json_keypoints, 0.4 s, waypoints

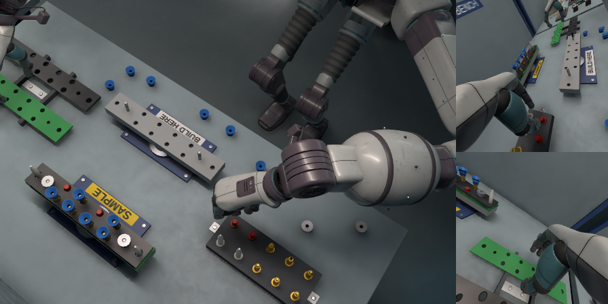R 890 -398 97, -1 0 -100, 100 5 -1, 72, tips 21 12 153, 30 104 155, 6 104 155. L 803 244 117, 1 2 -100, -69 72 1, 14, tips 22 -33 153, 23 -80 155, 9 -55 93. Base. Camera 1088 429 1058, -36 -27 -89, -63 78 2
{"right": {"points": [890.4, -398.0, 217.3, 843.8, -400.4, 97.5, 935.8, -396.2, 97.0], "thumb": [21.4, 11.8, 153.4], "index": [29.8, 104.5, 154.6], "middle": [5.9, 104.1, 154.5]}, "left": {"points": [801.8, 241.7, 236.7, 791.0, 256.5, 116.9, 814.6, 231.8, 116.6], "thumb": [21.5, -32.6, 153.3], "index": [23.1, -79.8, 154.8], "middle": [8.6, -54.5, 92.7]}, "base": [0.0, 0.0, 0.000]}

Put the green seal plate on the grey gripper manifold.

{"right": {"points": [894.7, -423.3, 197.9, 848.2, -425.8, 78.1, 940.6, -421.7, 77.8], "thumb": [21.4, 11.9, 153.0], "index": [29.8, 104.9, 154.7], "middle": [5.8, 103.6, 154.5]}, "left": {"points": [801.9, 241.9, 237.0, 791.7, 256.1, 117.2, 813.9, 232.8, 116.9], "thumb": [21.5, -34.0, 153.3], "index": [23.1, -81.1, 154.9], "middle": [8.7, -54.6, 93.0]}, "base": [0.1, -0.1, 0.000]}
